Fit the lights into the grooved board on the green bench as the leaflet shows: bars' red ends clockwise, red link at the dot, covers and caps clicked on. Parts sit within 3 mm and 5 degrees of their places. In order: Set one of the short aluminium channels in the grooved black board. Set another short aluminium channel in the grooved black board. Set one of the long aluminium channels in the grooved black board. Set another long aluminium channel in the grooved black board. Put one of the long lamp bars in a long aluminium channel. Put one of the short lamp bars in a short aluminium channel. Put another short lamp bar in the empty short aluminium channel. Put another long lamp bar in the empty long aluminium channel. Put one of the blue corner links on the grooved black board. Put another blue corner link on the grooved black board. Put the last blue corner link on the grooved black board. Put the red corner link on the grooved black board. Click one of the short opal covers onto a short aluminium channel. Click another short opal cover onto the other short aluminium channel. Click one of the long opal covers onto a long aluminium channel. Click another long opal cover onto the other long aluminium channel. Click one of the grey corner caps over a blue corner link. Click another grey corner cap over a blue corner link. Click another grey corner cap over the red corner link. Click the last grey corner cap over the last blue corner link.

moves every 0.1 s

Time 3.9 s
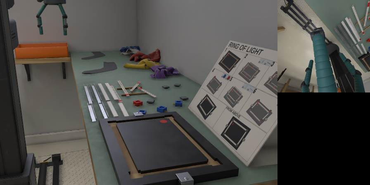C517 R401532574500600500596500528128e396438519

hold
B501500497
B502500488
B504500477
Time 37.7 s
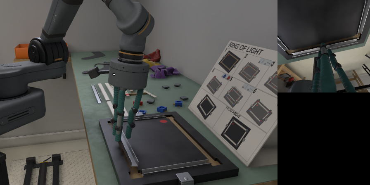C517 R489583414487599497573507432026e458479447

R500503501
R500501501
hold
hold
hold
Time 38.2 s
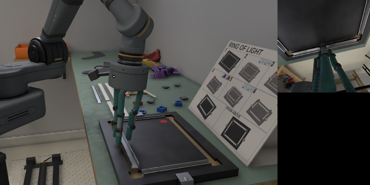C517 R489584414487599496573507432026e458479447

R499502501501501501500
R499505502
R500504501
R501502501
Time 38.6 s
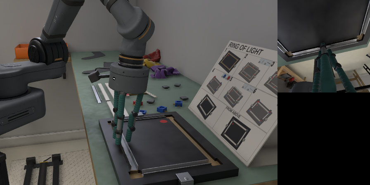C517 R488586415486599497572508431026e459480446

R500501501501500498500
R499502500502500494500
R499503499502500492500
R498502499502500491490
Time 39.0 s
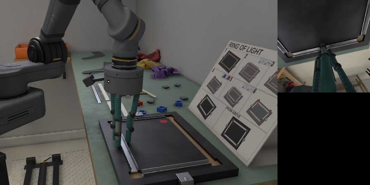C517 R488587415495600500573504432026e456479446

R499502500502500494500
R499502500
hold
hold
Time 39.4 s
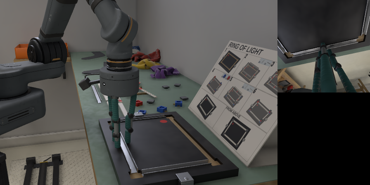C517 R488587415499600502573502432026e454478445

hold
R500500500500500500510
R500501500
hold
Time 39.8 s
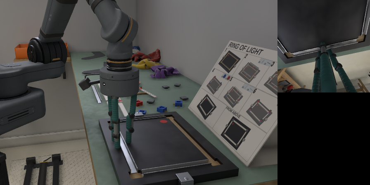C517 R488587415499600501573502432035e454478445

hold
hold
hold
R500490500
R499479501500500500496
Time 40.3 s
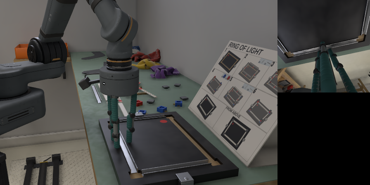C517 R488587415498600501573502432036e453477446

R499474507
R498477517
R496485532500500500500
R493493545
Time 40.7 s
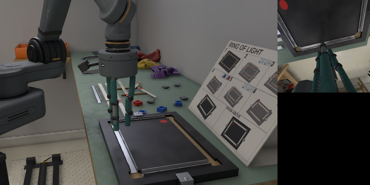C517 R486577422499600501573501432032e447473453

R491498554
R490500558
R490500559
R489500559
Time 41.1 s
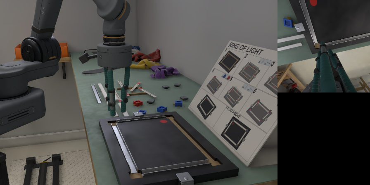C517 R482576446499600501573501431032e437470467

R488500558
R487500558
R485500558
R483500558
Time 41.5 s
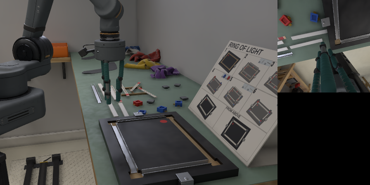C517 R475576472499600500573501431032e427468478

R482500556
R481500556
R481500556501500499500
R480500556
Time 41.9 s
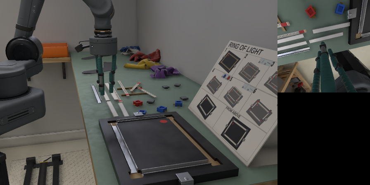C517 R466576496500600500573500431032e419468486

R479500557
R479500556
R480500556
R481500556
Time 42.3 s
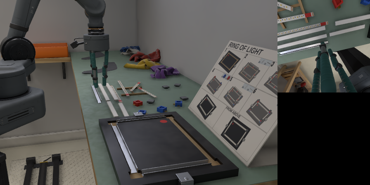C517 R456576520500600500573500431032e414470495

R482504553
R484510548
R489518535
R494522522
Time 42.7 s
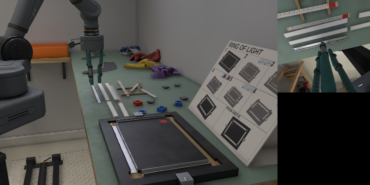C517 R448580540500600499573499431032e413474506

R499518510501500500500
R501510502
hold
hold
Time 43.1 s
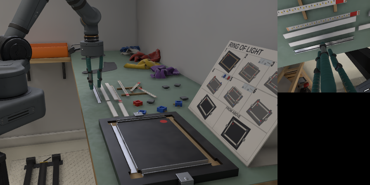C517 R447586543500600500573500431032e415476509

R501500500
hold
hold
hold
R500506500
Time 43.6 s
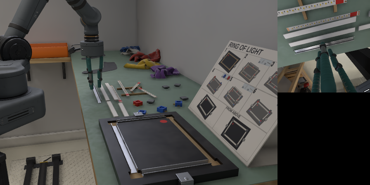C517 R448586543500600500573500431033e415476509

R500511499e501507504
R500512500
R500509500500499500500
R500506500
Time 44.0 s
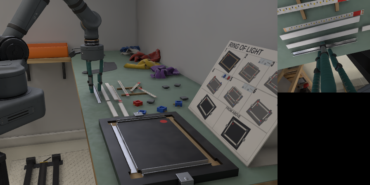C517 R448590543500600500573500432032e416478510

R500503500500500500500
hold
hold
R501500500500500500486
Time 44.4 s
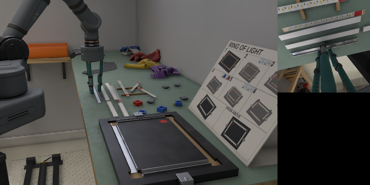C517 R448591543500600500573500432032e416479511

hold
R500500500
hold
hold
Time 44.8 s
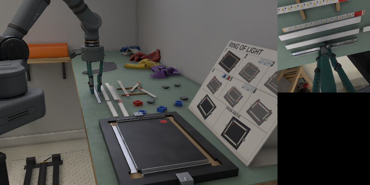C517 R448591543500600500573500432027e416479511

hold
hold
hold
R500489500
R501477499
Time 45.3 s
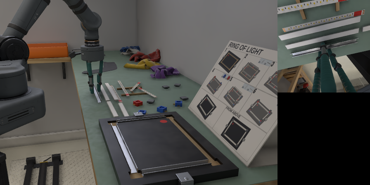C517 R448589543500600500573500432026e416478510

R504469493
R510468485500500500500
R520476472500500499500
R530489460
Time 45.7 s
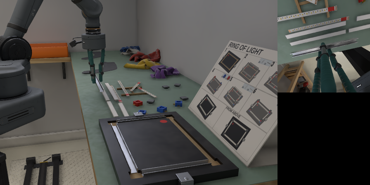C517 R451577538501600501573500432026e414473502

R535497452500500499500
R538499449
R537500448500501498500
R537500449
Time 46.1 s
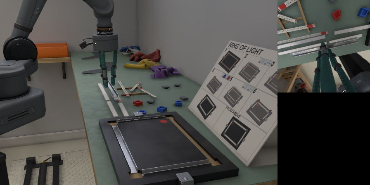C517 R469576515503600502573500432026e421470493

R537500448499500498500
R538500447499500497500
R537500448
R537500448500500498500
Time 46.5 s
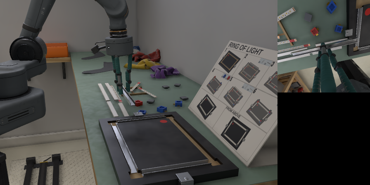C517 R486576493505600502573498432026e432471485

R537500448500500498500
R538500448500500498500
R537500448500500497500
R537500449e528512476
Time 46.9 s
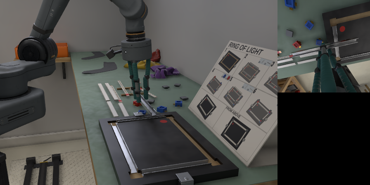C517 R503576471508600503573497432026e446473475

R537499448500501497500e529511473
R537500449e530510471
R538500449500500497500e530511469
R537501449e530515468
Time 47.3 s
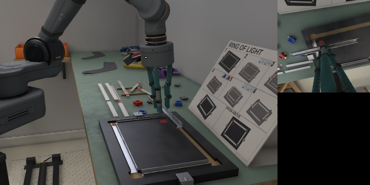C517 R520576449510599504573495431026e461478462

R534503451500500497500
R531508457
R524515468500500497500
R515520481
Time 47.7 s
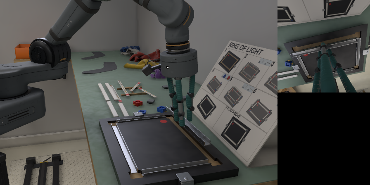C517 R534580430512599504573494432026e474486449

R506515493
R502508500
R500504502
hold
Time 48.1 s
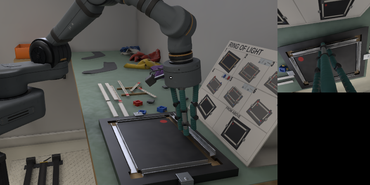C517 R536585428514599504573493432026e476489448

hold
hold
R499501500
R499503499
R499505499501500501500
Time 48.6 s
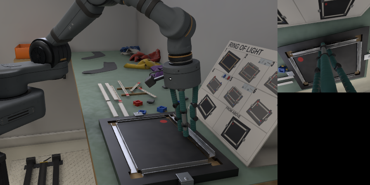C517 R535586428513599504573493432026e476489448

hold
R499501500500500501500
R500501501499500504500
R501501501498500507500
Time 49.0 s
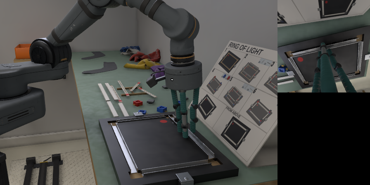C517 R535586428508600503573496432026e478490447

R502502500498500509500
R501503500498500508500
R501503500
hold
